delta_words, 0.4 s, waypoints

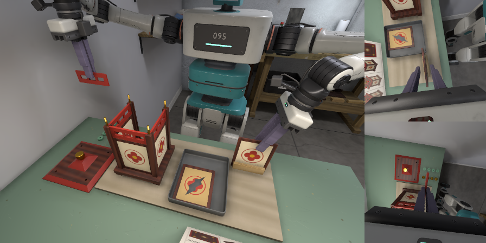R -312 234 556, 0 100 0, 27 0 96, 5. L 259 398 390, -30 95 8, 26 0 97, 34. Base. Camera 552, 0 62 78, 100 -1 0

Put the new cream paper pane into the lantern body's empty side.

R right 0 close 5 L up 1 tipaway 0 close 34 B500500500
